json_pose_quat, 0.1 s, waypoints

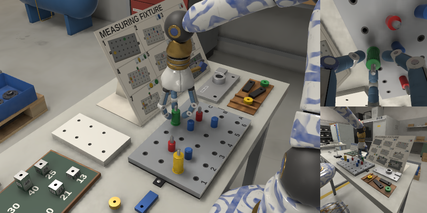R 429 -157 63, 0 1 -100, -65 76 1, 33, tips 0 -25 146, 21 13 147, -22 12 147. Base. Camera 85 442 593, 45 -67 -60, -83 -55 -1
{"arm": {"position": [0.429, -0.157, 0.063], "rotation": [0.003, -0.349, 0.937, 0.006], "gripper": 0.033, "thumb": [0.000, -0.025, 0.146], "index": [0.021, 0.013, 0.147], "middle": [-0.022, 0.012, 0.147]}, "base": [0.000, 0.000, 0.000]}

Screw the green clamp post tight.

{"arm": {"position": [0.429, -0.157, 0.062], "rotation": [0.007, -0.597, 0.802, 0.007], "index": [0.022, 0.012, 0.147]}, "base": [0.001, 0.001, -0.001]}
